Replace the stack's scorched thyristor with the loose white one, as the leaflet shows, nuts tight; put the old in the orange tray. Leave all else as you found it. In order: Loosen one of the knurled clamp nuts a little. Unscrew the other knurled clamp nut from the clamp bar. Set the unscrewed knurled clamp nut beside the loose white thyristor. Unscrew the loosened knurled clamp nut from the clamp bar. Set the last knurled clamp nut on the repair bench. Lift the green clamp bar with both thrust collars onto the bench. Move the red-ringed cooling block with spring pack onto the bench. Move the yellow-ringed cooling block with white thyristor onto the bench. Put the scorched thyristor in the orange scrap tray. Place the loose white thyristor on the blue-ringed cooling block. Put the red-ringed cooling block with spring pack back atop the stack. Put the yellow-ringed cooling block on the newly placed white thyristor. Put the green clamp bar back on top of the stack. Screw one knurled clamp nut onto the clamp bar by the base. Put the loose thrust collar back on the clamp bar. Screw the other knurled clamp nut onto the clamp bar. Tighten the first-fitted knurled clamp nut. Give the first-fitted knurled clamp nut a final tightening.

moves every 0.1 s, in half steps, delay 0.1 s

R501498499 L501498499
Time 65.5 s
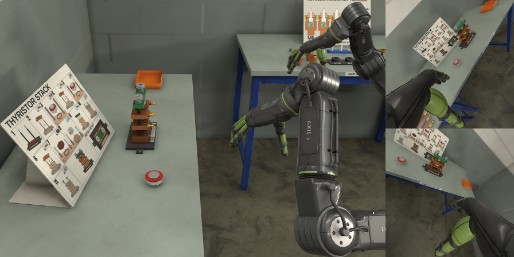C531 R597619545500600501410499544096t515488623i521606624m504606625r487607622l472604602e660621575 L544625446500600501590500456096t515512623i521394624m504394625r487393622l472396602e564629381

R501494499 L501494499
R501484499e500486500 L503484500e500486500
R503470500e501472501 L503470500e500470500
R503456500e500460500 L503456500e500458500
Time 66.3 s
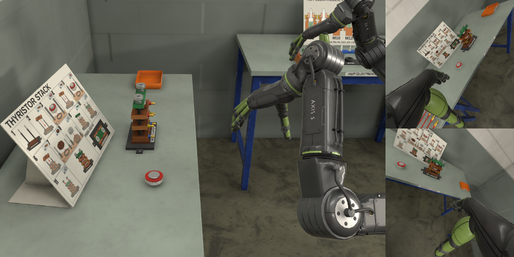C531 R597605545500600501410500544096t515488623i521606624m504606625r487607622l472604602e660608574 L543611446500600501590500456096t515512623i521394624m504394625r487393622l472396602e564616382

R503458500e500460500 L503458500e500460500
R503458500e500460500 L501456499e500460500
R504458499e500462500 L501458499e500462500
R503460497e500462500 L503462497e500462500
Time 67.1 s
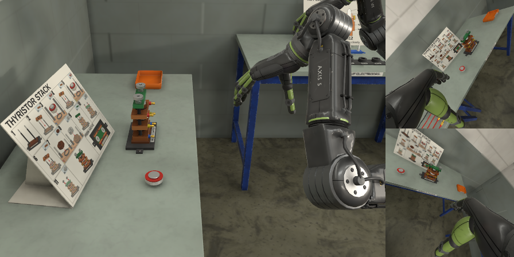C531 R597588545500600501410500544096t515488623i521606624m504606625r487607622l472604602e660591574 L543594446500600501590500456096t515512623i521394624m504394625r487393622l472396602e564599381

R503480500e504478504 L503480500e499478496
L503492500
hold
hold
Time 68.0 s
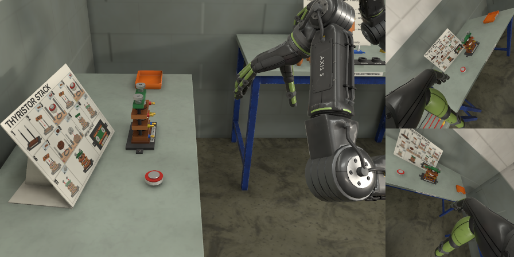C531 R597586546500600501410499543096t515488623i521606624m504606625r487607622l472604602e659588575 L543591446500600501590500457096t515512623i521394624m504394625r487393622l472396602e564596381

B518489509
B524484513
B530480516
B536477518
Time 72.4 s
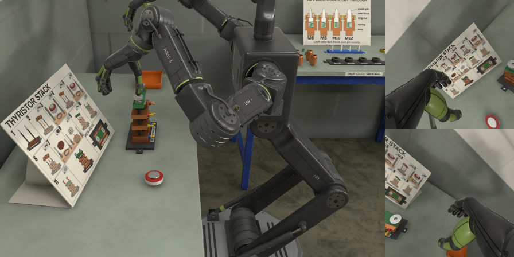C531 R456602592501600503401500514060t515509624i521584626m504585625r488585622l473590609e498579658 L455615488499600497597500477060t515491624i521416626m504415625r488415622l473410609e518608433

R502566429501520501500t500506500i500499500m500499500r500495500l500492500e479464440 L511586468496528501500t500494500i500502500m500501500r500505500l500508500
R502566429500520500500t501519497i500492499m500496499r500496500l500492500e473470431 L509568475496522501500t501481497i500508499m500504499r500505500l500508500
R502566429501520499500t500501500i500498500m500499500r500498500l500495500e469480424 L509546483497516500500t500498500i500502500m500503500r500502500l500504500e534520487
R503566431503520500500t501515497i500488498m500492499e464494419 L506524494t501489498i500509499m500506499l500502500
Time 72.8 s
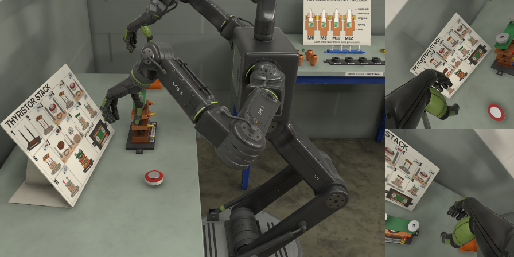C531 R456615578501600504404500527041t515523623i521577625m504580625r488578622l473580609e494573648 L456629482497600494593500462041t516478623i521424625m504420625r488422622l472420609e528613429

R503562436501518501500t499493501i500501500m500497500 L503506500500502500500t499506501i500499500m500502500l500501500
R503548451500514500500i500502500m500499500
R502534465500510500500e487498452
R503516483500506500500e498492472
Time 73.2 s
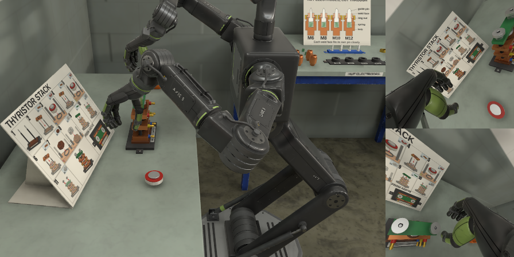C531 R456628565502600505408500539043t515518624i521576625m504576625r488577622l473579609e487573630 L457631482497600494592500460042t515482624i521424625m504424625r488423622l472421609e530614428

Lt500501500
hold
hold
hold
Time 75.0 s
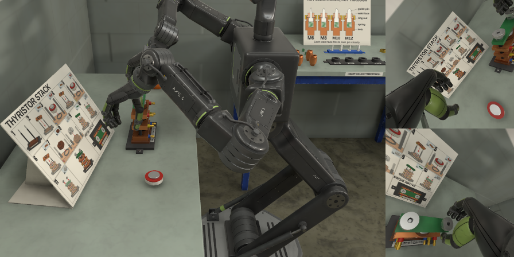C531 R457639564502600505408500540044t514517624i521576625m504576625r488577622l473579609e484577628 L457631482497600494592500460043t515482624i521424625m504424625r488423622l472421609e530614428

Rt501505500i500496500m500496500r500495500l500496500
R500496503
Ri500496500m500496500r500495500l500496500
R503496503t500504500i500496500m500496500r500495500l500496500
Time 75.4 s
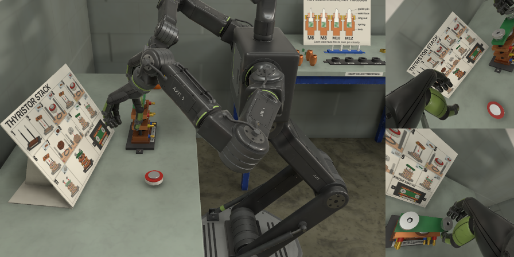C531 R457639564502600505408500540037t515521624i521573625m504573625r488573622l473575609e484577628 L457631482497600494592500460043t515482624i521424625m504424625r488423622l472421609e530614428

R503498503i500496500m500496500r500495500l500496500
R503498503499500501500t500503500i500496500m500496500r500495500l500495500
Rt500504500i500496500m500496500r500495500l500495500
Rt500499500i500501500m500496500r500495500l500495500
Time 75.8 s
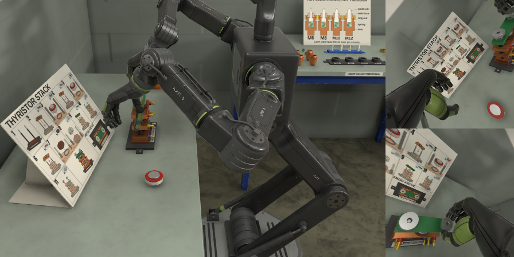C531 R457639564502600505408500540030t515524624i521569625m504568625r488567622l472570609e484577628 L457631482497600494592500460043t515482624i521424625m504424625r488423622l472421609e530614428

Rm500496500r500495500l500495500
Rt500508498i500496499m500499499r500498500l500497500
Rt502524493i500487497m500495498
Rt502527492i499486497m500494498
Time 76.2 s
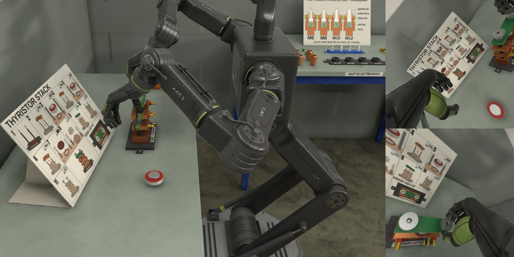C531 R457639564502600504408500540028t515524624i521568625m504566625r488562622l472565609e484577628 L457631482497600494592500460043t515482624i521424625m504424625r488423622l472421609e530614428

Rt503528491i499485496m500493497
Rt503529490i499483495m501492497
R500498503500498500500t504530489i499481494m501490496r500499500l500499500
R500498503500486500500t504531488
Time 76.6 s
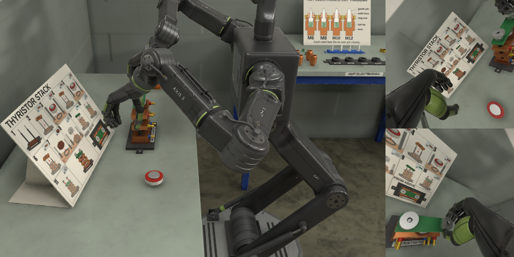C531 R457639564502600505408500539025t514527624i521568625m504566625r488562622l472565609e484577628 L457631482497600494592500460043t515482624i521424625m504424625r488423622l472421609e530614428

R500498503500474500500t505535485i499479493m500489496
R500498503500466500500t505539483i500477492m500488496
R500498503499464501500t504540481i500475491
R500498500499462501500t502540481
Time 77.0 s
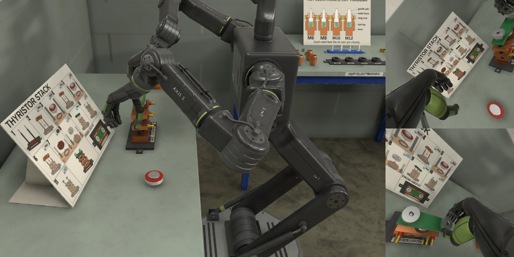C531 R457639565501600505402500521024t518527624i521568625m503564625r488561622l472564609e485578634 L457631482497600494592500460043t515482624i521424625m504424625r488423622l472421609e530614428

R500498500499460501500t500540481m501491496
R499498499499460501500t497539482
R499498499500460500500
R500498500500460500500
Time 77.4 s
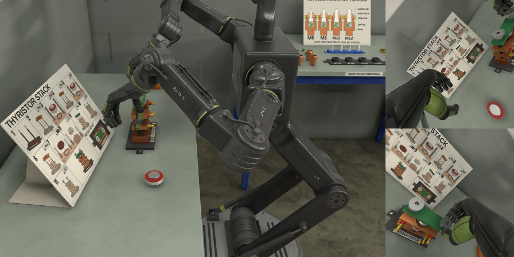C531 R457639565499600505400500494023t523528624i521568625m503563625r488561622l472564609e487581641 L457631482497600494592500460043t515482624i521424625m504424625r488423622l472421609e530614428

R499498501497460500500t493538482m502491496
R499498501497460500500e512512536
R500498500499460501500t489537482i499474490
R500498500499458501500
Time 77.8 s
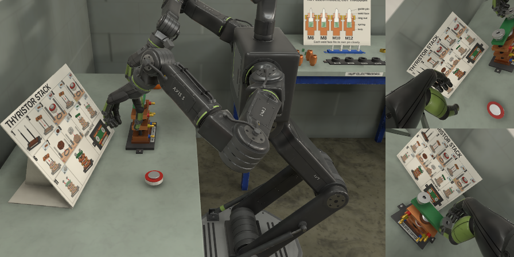C531 R457639565499600505405500467022t525529623i521569625m503564625r488561622l472564609e489583648 L457631482497600494592500460043t515482624i521424625m504424625r488423622l472421609e530614428

R500498500499460501500t488537482m502490496
R499498501499474501500
Rt489538482
hold
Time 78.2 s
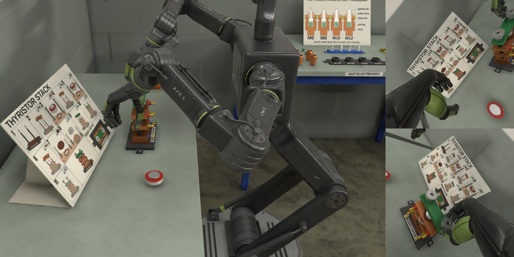C531 R458639564497600504414500448024t518528624i520568625m503566625r488561622l472564609e490586652 L457631482497600494592500460043t515482624i521424625m504424625r488423622l472421609e530614428

Rt497538482i500476491m502486494
R494498508t499530489i500482495m501488496
Rt501511498i499495499m500496499
R494496508t503499500i499502500m499500500r500501500l500501500
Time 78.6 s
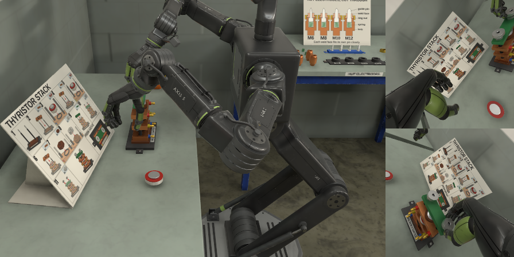C531 R458639564497600504415499447025t510527624i522566625m504568625r488561622l472564609e490586652 L457631482497600494592500461043t515482624i521424625m504424625r488423622l472421609e530614428

Rt503497500i499504500m499503500r500504500l500504500
R496500507t501496499i499506500m500505500r500506500l500506500
Rt501490500i499511500m500509500r500512500l500513500
R503496500t502490500i499508500r500512500l500512500
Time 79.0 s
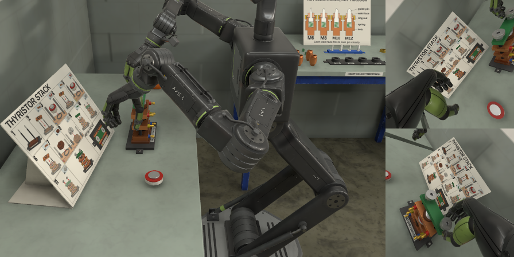C531 R457639565497600504415500448034t513523624i521572625m503571626r488566622l472569609e490586653 L456631482497600494592500460043t515482624i521424625m504424625r488423622l472421609e530614428

R506486500t502495501i500502500m500504500
R504474499500502500500t501500500
R503462492500512500500m501500500
R503458483500522500500t500502500
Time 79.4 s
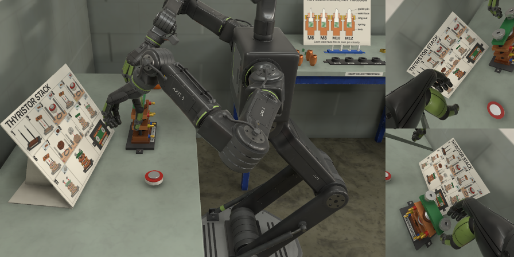C531 R457636564497600504414500449046t515516624i521577626m503577626r488577622l472579609e490584651 L457631482497600494592500460043t515482624i521424625m504424625r488423622l472421609e530614428

R505470476500530500500
R503484472500534500500
R502494470501536499500
R502496473500536500500
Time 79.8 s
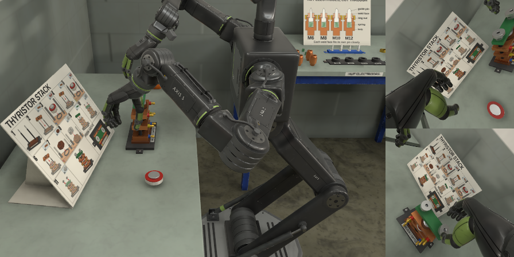C531 R457631559498600504406500466044t515517624i521576626m504577626r488577622l472579609e489579643 L457631482497600494592500460043t515482624i521424625m504424625r488423622l472421609e530614428

R502498473500536500500
R503498472500536500500
R503498472500536500500
R505498473500534500500e499480435
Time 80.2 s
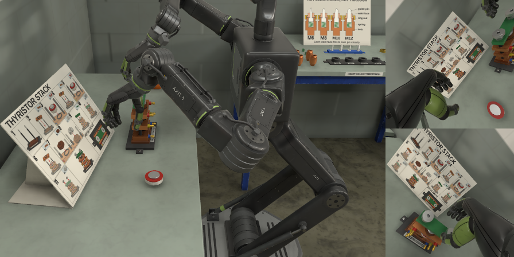C531 R457630553500600505400500493044t515517624i521576626m504577626r488577622l472579609e486574630 L457631482497600494592500460043t515482624i521424625m504424625r488423622l472421609e530614428

R503498472500534500500
R503498472500536500500
R502500473500536500500
R502498476500532500500
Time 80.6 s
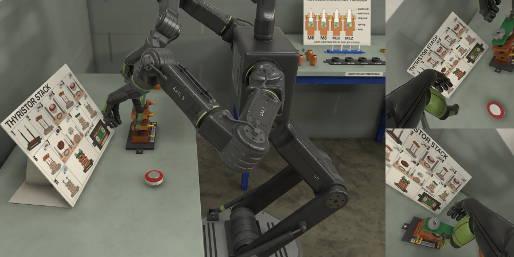C531 R458631546501600505403500523044t515517624i521576626m504577626r488577622l472579609e486571613 L457631482497600494592500460043t515482624i521424625m504424625r488423622l472421609e530614428

R503498480500526500500
R505498487500518500500
R503498494500510500500
hold
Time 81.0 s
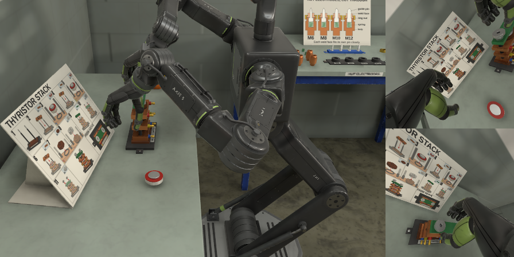C531 R458631541502600504408500539044t515517624i521576626m504577626r488577622l472579609e486571606 L457631482497600494592500460043t515482624i521424625m504424625r488423622l472421609e530614428

hold
hold
R501516501
R501532501
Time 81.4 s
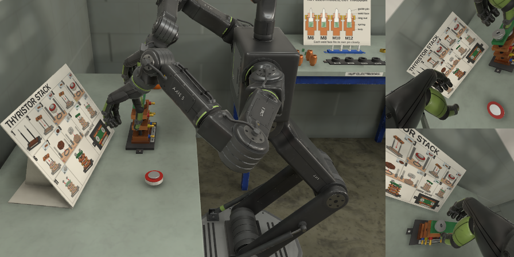C531 R458632541502600504408500540044t515517624i521576626m504577626r488577622l472579609e486572606 L457631482497600494592500460043t515482624i521424625m504424625r488423622l472421609e530614428

R501538501
R503534503500498500500
R503522503
hold
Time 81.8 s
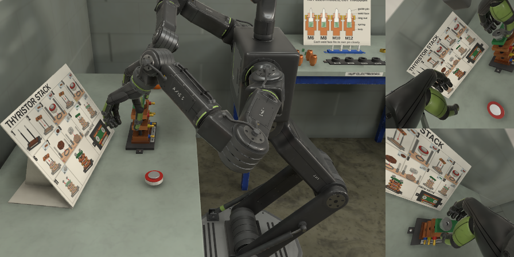C531 R458639541502600505408500539044t515517624i521576626m504577626r488577622l472579609e484575605 L457631482497600494592500460043t515482624i521424625m504424625r488423622l472421609e530614428

hold
hold
R501496501500502500500t500505500i500495500m500494500r500495500l500496500
hold
Ri500495500m500494500r500495500l500496500
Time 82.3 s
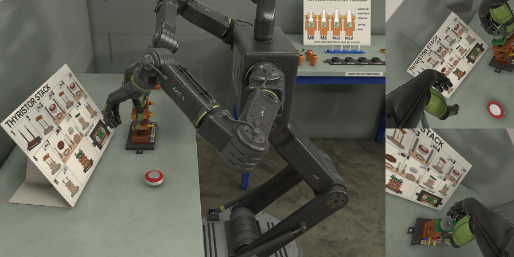C531 R458639541502600505408500540039t515520624i521574626m504574626r488574622l472577609e484575605 L457631482497600494592500460043t515482624i521424625m504424625r488423622l472421609e530614428

R503498503t500504500i500494500m500494500r500494500l500496500
Rt500504500i500495500m500494500r500495500l500495500
Rt500504500i500494500m500494500r500494500l500495500
Rt500501500i500498500m500499500r500493500l500493500
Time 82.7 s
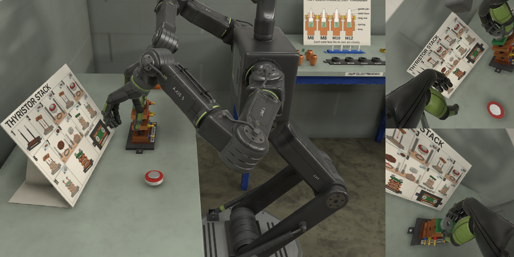C531 R458639541502600505408500540029t515524625i521568626m504567626r488567622l472571609e484575605 L457631482497600494592500460043t515482624i521424625m504424625r488423622l472421609e530614428

Rt501516496i500491497m500496498l500493500
Rt503532489i500483494m500492496
Rt505542481i499476491m500488495
Rt505539482
